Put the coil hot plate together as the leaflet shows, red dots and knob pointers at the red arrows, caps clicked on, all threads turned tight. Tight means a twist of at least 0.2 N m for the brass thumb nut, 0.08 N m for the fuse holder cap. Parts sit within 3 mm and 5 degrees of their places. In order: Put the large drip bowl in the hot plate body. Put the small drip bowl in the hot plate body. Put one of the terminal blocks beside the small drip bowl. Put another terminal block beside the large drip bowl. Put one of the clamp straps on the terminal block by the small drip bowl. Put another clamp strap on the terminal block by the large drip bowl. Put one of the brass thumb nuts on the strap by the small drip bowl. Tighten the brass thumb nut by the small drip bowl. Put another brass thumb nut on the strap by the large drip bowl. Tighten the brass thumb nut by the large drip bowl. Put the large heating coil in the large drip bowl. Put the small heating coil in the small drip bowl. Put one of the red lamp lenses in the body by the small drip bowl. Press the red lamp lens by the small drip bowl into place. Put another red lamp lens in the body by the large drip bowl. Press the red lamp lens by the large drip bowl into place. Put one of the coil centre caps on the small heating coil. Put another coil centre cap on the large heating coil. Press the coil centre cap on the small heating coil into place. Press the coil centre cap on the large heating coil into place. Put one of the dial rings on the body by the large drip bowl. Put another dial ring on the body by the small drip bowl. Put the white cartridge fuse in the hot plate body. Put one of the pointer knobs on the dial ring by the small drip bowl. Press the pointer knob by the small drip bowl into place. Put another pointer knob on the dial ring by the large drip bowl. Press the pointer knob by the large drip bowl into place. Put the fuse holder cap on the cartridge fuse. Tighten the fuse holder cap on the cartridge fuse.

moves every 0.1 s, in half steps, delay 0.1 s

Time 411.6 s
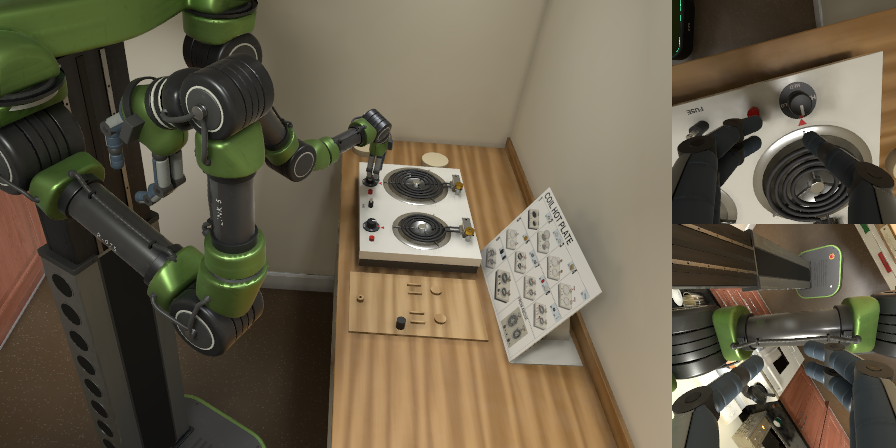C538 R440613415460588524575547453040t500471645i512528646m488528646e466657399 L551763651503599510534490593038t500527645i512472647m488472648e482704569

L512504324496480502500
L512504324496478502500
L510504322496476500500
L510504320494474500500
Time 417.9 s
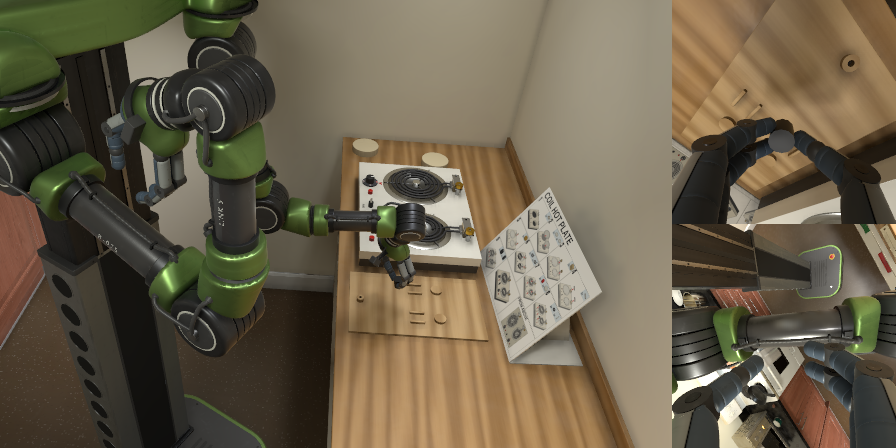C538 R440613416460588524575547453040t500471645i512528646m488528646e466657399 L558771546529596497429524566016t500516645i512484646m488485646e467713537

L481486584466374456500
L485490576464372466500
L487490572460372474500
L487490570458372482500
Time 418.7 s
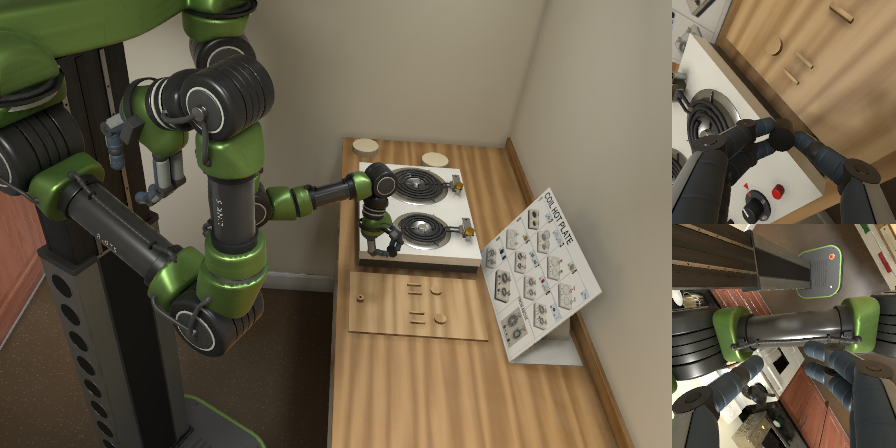C538 R440613415460588524575547453040t500471645i512528646m488528646e466657399 L555768568544588517433544441015t500516645i512483647m488486646e460714540

L491486580446376524500
L491486588446380534500
L489486594448382540500
L489484600456380536500
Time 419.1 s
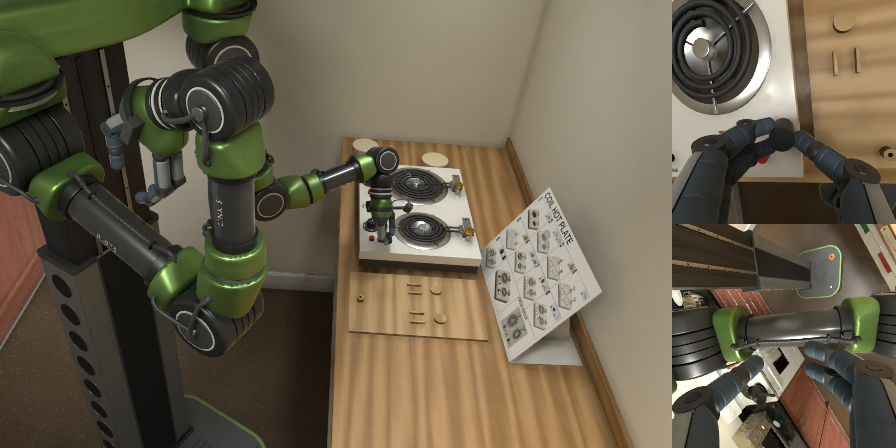C538 R440613415460588524575547453040t500471645i512528646m488528646e466657399 L553767581520597512484515402015t500516645i512483647m488486646e468713547

L485482600466376528500
L483482598478370516500
L481484598488366508500
L481484598496364504500
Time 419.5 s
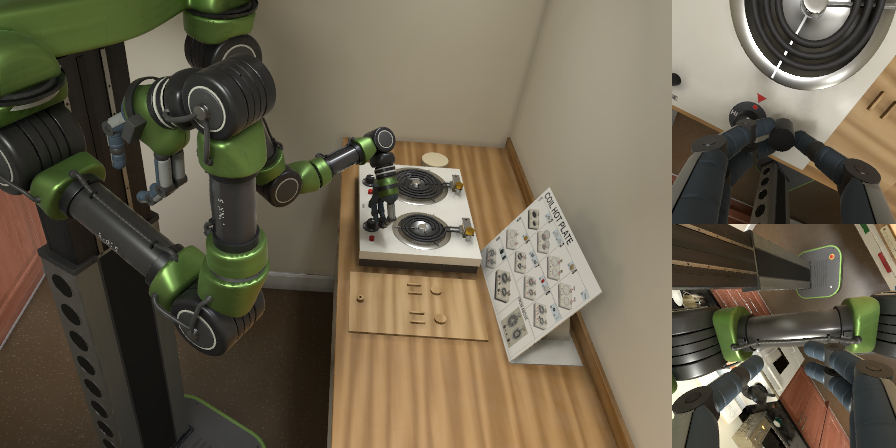C538 R440613416460588524575547453040t500471645i512528646m488528646e466657399 L551765597501600500549499413015t500516645i512483647m488486646e475709557

L481484602500364502500
L481482608502364500500
L481484612502366498500
L481488612502378498500
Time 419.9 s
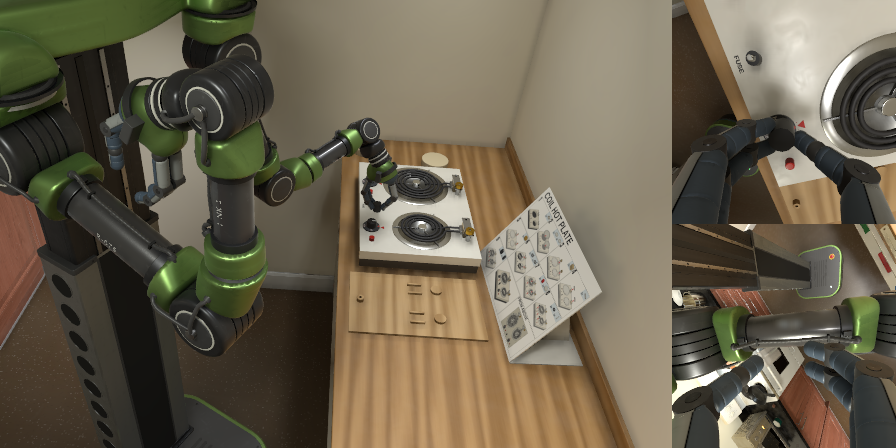C538 R440613415460588524575547453040t500471645i512528646m488528646e466657399 L548762616500600498598500479015t500516645i512483647m488486646e471710559

L483494604502396498500
L487504582502424500500
L489514558502450500500
L492514532504472500500
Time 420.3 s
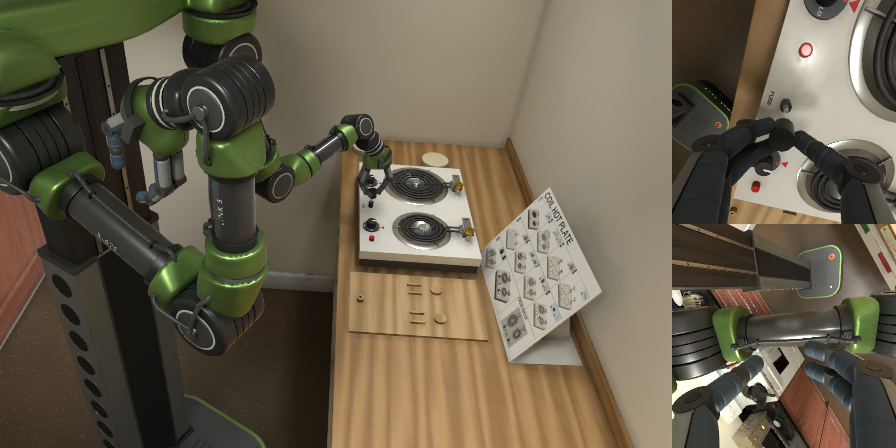C538 R440613416460588524575547453040t500471645i512528646m488528646e466657399 L546762629501600498597499524015t500516645i512483647m488486646e471709561

L494510514
hold
hold
hold
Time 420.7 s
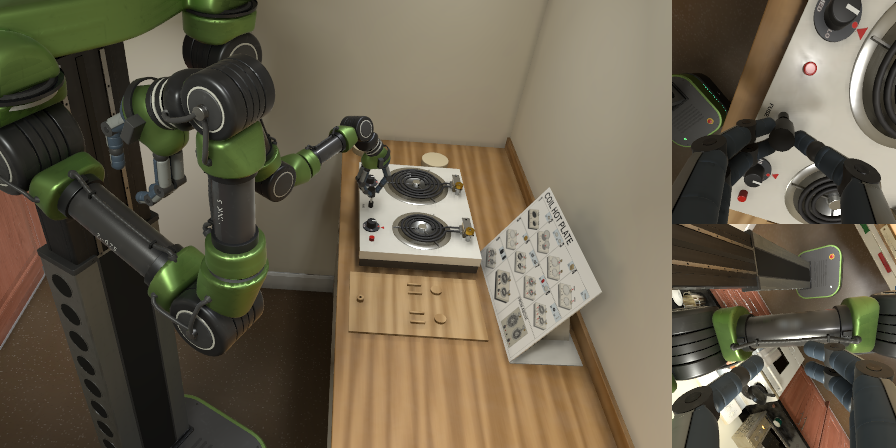C538 R440613416460588524575547453040t500471645i512528646m488528646e466657399 L546764632501600500595499532015t500516645i512483647m488486646e471709562

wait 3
L496498498
hold
hold
L498502498498500506500
L502506498496500512500
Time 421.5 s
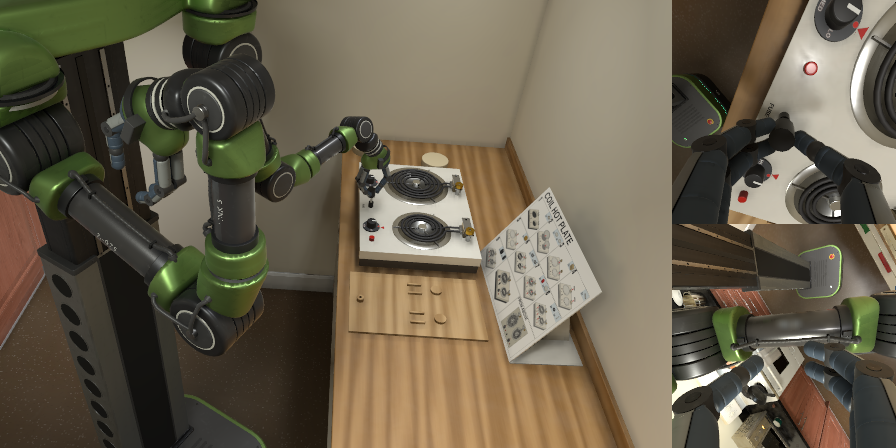C538 R440613416460588524575547453040t500471645i512528646m488528646e466657399 L545764632501600500595499532015t500516645i512483647m488486646e471709562

L504508498496500512500
L502508498498500510500
L500506498
L498508498
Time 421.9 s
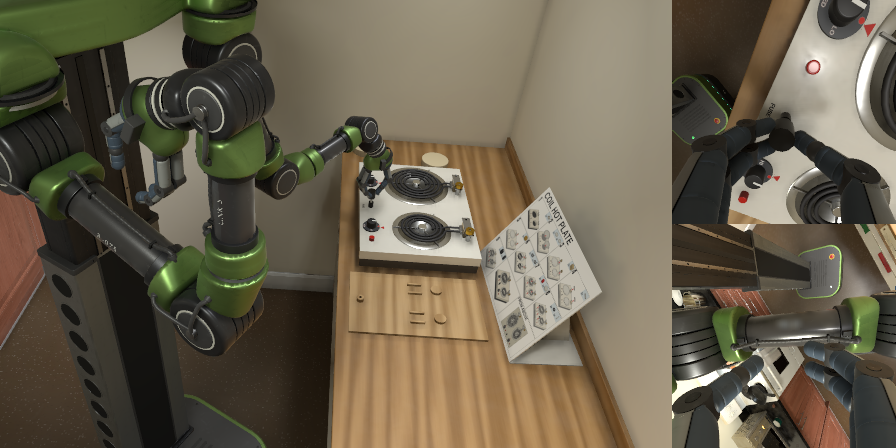C538 R440613416460588524575547453040t500471645i512528646m488528646e466657399 L546766632495600498594505532015t500516645i512483647m488486646e474708563

L496510498
L496516498
L496520498t500492497i500512495
L498522500
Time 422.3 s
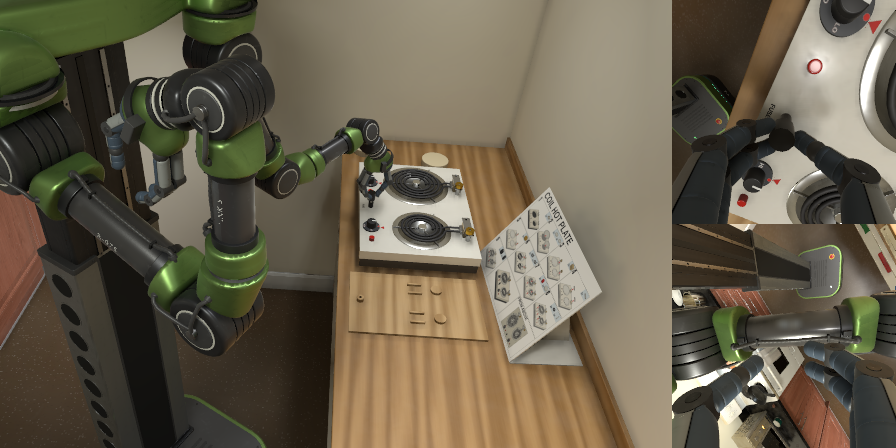C538 R440613416460588524575547453040t500471645i512528646m488528646e466657399 L546767632494600498594506532015t500516645i512483647m488486646e474708563

L498516500
L498510500500508500500
L496504498500546500500
L494504496500590500500
